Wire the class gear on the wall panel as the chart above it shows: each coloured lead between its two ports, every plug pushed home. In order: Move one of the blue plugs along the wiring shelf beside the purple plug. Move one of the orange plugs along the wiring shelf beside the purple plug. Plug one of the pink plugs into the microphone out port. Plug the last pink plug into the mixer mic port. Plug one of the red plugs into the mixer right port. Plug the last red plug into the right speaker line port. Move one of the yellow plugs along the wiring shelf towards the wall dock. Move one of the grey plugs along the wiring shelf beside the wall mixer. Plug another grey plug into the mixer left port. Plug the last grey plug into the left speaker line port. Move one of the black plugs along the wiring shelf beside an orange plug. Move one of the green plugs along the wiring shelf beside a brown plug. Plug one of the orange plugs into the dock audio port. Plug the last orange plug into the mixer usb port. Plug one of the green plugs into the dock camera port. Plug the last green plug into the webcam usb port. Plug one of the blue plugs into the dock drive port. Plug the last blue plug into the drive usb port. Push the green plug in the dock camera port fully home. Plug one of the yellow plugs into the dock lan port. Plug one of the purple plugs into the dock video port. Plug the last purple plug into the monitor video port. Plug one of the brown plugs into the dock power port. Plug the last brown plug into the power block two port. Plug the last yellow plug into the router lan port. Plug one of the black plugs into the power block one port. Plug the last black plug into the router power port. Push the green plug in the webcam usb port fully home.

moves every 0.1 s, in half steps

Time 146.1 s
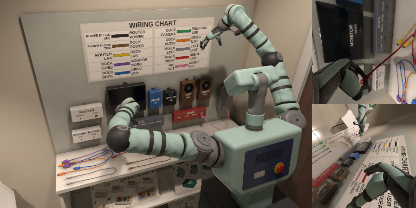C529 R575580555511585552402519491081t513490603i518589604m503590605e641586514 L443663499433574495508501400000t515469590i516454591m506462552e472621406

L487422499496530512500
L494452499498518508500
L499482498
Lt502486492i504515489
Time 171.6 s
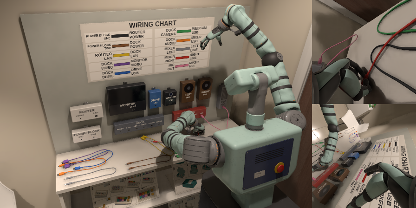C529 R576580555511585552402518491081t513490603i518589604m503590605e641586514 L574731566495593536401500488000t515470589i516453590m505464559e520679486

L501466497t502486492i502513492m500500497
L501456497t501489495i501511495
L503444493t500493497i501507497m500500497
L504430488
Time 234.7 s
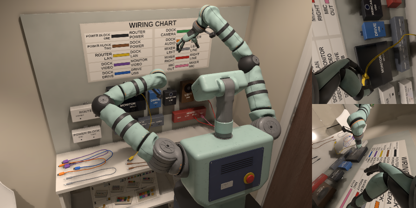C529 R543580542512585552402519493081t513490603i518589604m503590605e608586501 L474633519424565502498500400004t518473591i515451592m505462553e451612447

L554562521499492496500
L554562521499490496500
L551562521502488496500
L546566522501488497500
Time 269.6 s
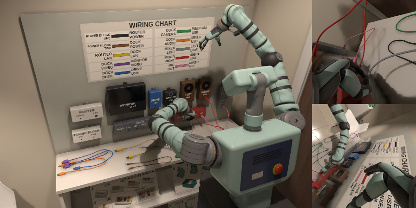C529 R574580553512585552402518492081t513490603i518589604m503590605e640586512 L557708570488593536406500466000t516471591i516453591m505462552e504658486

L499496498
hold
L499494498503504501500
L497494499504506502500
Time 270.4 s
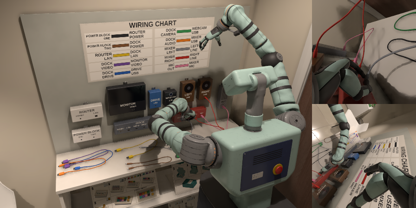C529 R574580553512585552402518492081t513490603i518589604m503590605e640586512 L556707571488591539405500469001t516471591i516454590m505462552e504659485

hold
L498496501t498494497i501505498
hold
hold
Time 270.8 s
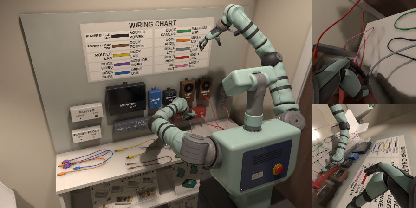C529 R574580553512585552402518492081t513490603i518589604m503590605e640586512 L556707571488591539405500469000t515471591i516454590m505462552e504659486

Lt499493496
L500496500500498500500t501487493i502509494m500500502
L497496502500496500500t502480487i503515489
L496496505500494500500t503478485i504516487m500500501
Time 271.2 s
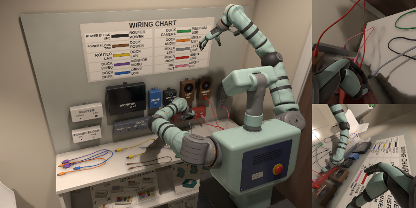C529 R574580553512585552402518492081t513490603i518589604m503590605e640586512 L556707572487591539405500468000t515465588i516457589m505462553e504658486

L496498505500494500500t503483489i503515490
L497498502500496500500t500503502i499498503m500501504
Lt500499502i500501502m500501509
L499496498t501496498i501503499m500501508
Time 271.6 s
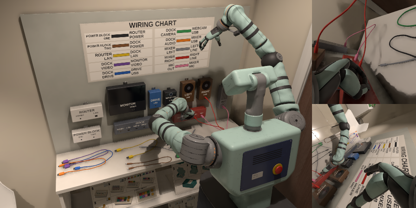C529 R574580553512585552402518492081t513490603i518589604m503590605e640586512 L555707573486591538406500465000t514466590i516457591m506464557e505658486

Lt502487492i502511493m500500502
Lt503482488i503516488m500500497
L501494494t503484490i502514490m500500498
L505486487t502493494i501505495
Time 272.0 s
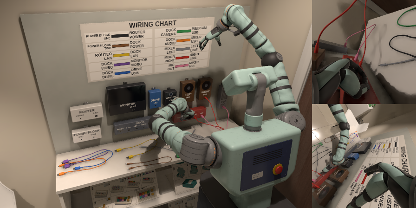C529 R574580553512585552402518492081t513490603i518589604m503590605e640586512 L555707573486591538406500465000t514465590i517458591m505464559e504658486

L509478477t500506500i499493500m500500503
L506468467500498500500t500512500i498487501m500499503
L502460457500492500500m500500502
L487452446501480502500t500508501m500500502
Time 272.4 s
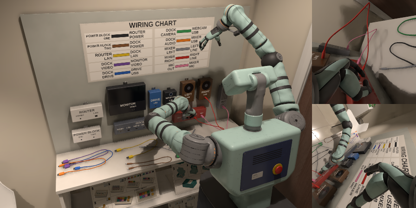C529 R574580553512585552402518492081t513490603i518589604m503590605e640586512 L556702568485591538407500464002t514471589i515449591m506463561e498653483

L474448438501472502500
L467448435500468500500t500501501
L460458438499466498500
L449472447499466498500t500499500i500501500
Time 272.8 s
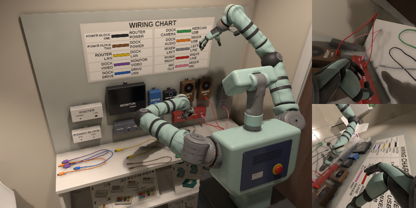C529 R574580553512585552402518492081t513490603i518589604m503590605e640586512 L549692554477591535417500445010t514476590i514445592m506464563e487644475

L441484456497466499500
L434490460497466499500
L432494462497466499500i500501500
L432494462497466499500
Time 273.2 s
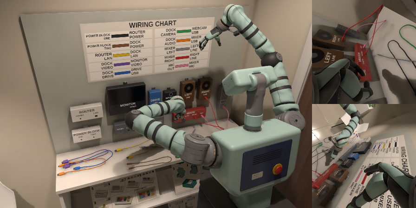C529 R574580553512585552402518492081t513490603i518589604m503590605e640586512 L534689544469591527436501423009t514476590i514445592m506464563e478640465

L432494462499466498500
L432494462499466498500
L444494468497472499500
L471496483497484499500
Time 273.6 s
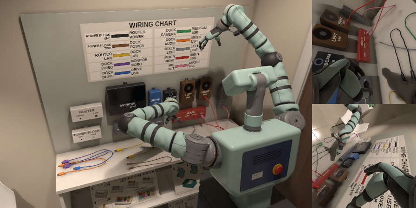C529 R574580553512585552402518492081t513490603i518589604m503590605e640586512 L519688536465592518456501410008t514475590i515446592m506464563e473638455

hold
hold
hold
hold
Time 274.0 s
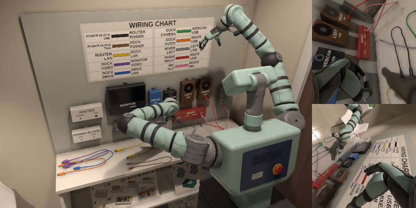C529 R574580553512585552402519492081t513490603i518589604m503590605e640586512 L518688535465592516459500409008t514475590i515446592m506464563e472638455

hold
hold
L503496498
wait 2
L471468486500496500500
L440440473500490500500
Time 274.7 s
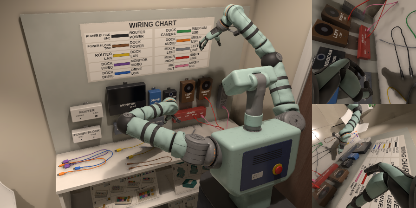C529 R574580553512585552402518492081t513490603i518589604m503590605e640586512 L518687535465592516459500409008t514475590i515446592m506464563e471636452

L429430467499488498500
L429430467499488498500
L431430470499488498500
L430436473499486498500
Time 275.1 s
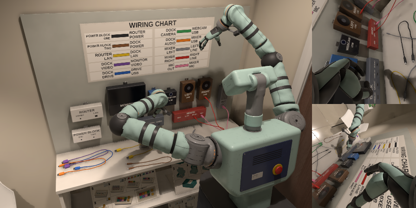C529 R574580553512585552402519492081t513490603i518589604m503590605e640586512 L500671527465593513468501405008t514475590i515446592m506464563e468628438

L428464477499480498500
L429498481499474498500
L452542494500474500500
L480580506500474500500
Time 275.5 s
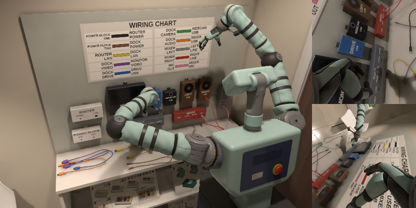C529 R574580553512585552402518492081t513490603i518589604m503590605e640586512 L486669524465593507483501402008t514475590i515446592m506464563e467627431

L495598513498476501500e500534539
L499598516499478503500
L499598513501480502500
L500600510503482501500
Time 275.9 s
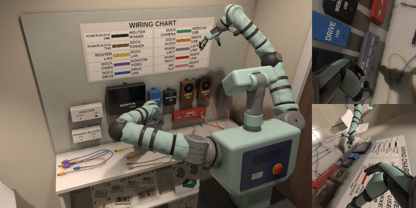C529 R574580553512585552402519492081t513490603i518589604m503590605e640586512 L483693527464593499502500400008t514475590i515446592m506464563e467636439

L500598507501488502500
L501598504500494500500
L504588502
L506570501
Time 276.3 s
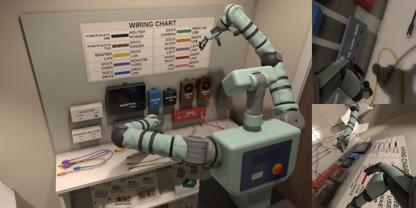C529 R574580553512585552402519492081t513490603i518589604m503590605e640586512 L483714528465593497509500400008t514475590i515446592m506464563e468648444

L504538499e505524511
L503510498e503504508
L504498499
hold
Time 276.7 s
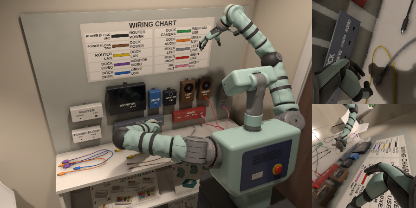C529 R574580553512585552402519492081t513490603i518589604m503590605e640586512 L483720528464593497508500400008t514475590i515446592m506464563e468650445

hold
hold
L502518499
L500538500501502502500
L500538500501504502500
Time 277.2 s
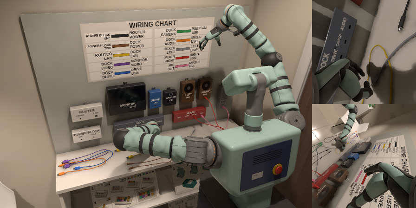C529 R574580553512585552402519492081t513490603i518589604m503590605e640586512 L483724529464593498508500400008t514475590i515446592m506464563e469653446

L502528499
L502522499
L502516499
L502512499
